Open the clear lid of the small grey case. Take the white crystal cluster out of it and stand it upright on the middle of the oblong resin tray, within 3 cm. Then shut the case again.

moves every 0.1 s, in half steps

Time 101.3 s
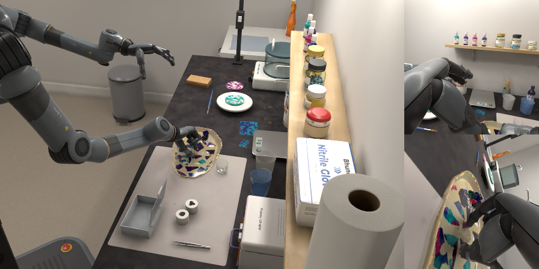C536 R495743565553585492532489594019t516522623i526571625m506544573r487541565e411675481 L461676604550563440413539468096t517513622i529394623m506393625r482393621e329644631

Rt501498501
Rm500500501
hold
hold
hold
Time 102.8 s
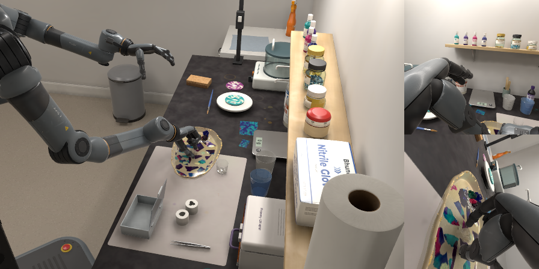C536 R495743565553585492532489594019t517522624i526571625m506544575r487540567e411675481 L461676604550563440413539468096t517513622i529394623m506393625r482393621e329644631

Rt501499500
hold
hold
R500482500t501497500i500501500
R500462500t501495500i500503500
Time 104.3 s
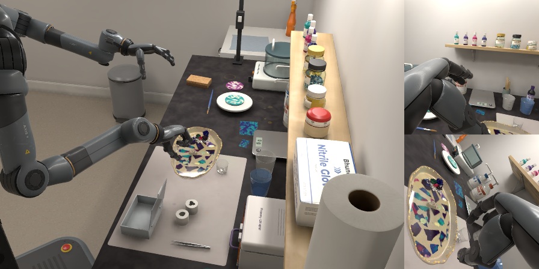C536 R485717531543590502559470575029t517515624i526578625m506544575r487540567e390673448 L461676604550563440413539468096t517513622i529394623m506393625r482393621e329644631

R475464405520524507500t500499500i500501500
R475466405520522507500t500498500i500502500
R476466407520522506500
R476466407520522506500
R476474407518522508500
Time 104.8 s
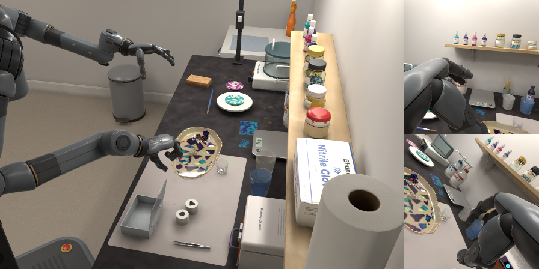C536 R479708508538592511574463556032t517513624i527579625m506544575r487540567e370665435 L461676604550563440413539468096t517513622i529394623m506393625r482393621e329644631

R477484411518520506500t500499500i500501500
R478498417515518504500
R482508424514516505500t500499500i500501500
R483516430511512503500t500499500
R485520436509510504500
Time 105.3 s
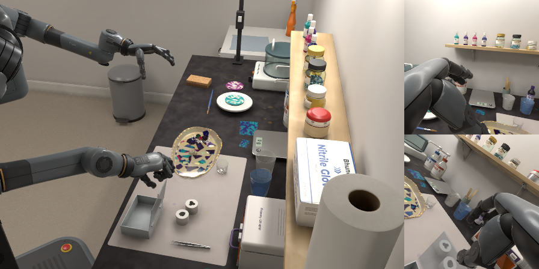C536 R472707483536591519585460535033t516512624i527580625m506544575r487540567e356656429 L461676604550563440413539468096t517513622i529394623m506393625r482393621e329644631

R487520446507510502500
R490516459504508501500
R495510479502504501500
hold
hold
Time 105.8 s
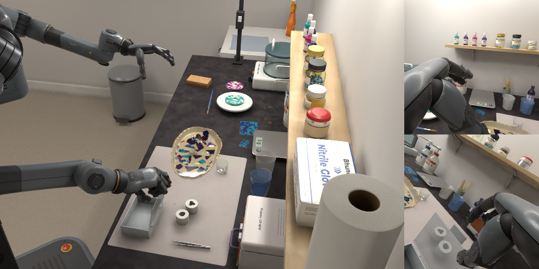C536 R470711474535591521587460528033t516512624i527580625m506544575r487540567e352652428 L461676604550563440413539468096t517513622i529394623m506393625r482393621e329644631

R500500500
hold
hold
hold
R498500500
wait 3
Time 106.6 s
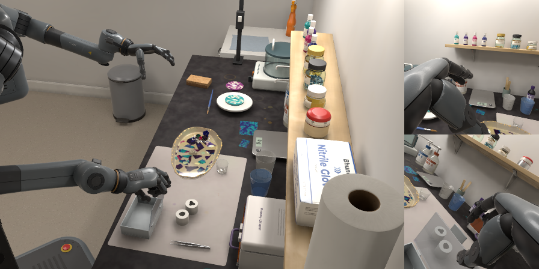C536 R470711474535591521587460529033t516512624i527580625m506544575r487540567e352652428 L461676604550563440413539468096t517513622i529394623m506393625r482393621e329644631

R500516500
R498530500
R498534500
R496530501t500501500i500499500
R486518503
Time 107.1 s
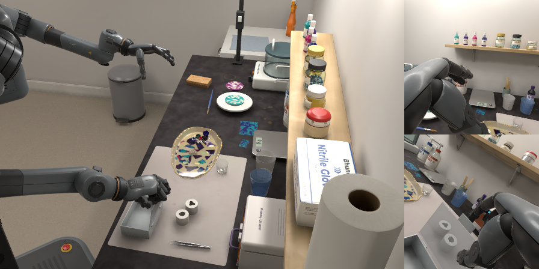C536 R469718474535591521587460529033t516512624i527580625m506544575r487540567e352655431 L461676604550563440413538468096t517513622i529394623m506393625r482393621e329644631

R473504509501500498500t501503500i500497500
R469500509503500495500
R472498511502500493500t501507500i500494500m500500498r500500498
R476498510502500493500t500510499i499490499m500500497r500500497
R480498509504500493500t500507499i499493499
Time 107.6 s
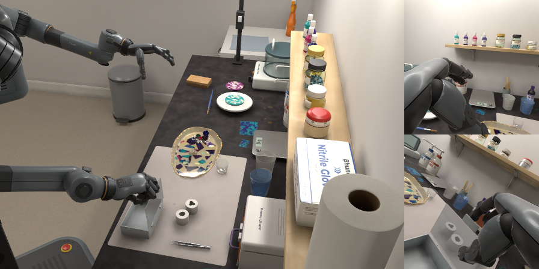C536 R462717477540589523585455528021t517521623i526572624m506544573r487540565e344654436 L461676604550563440413539468096t517513622i529394623m506393625r482393621e329644631

R479502507506500492500t499499500i500499500m500500502r500500502
R475504508506500490500t500502501i500498501
R470508511507500486500
R465516517510500483500t500504500
R465528525512500481500t500504499i500496499m500500499r500500499
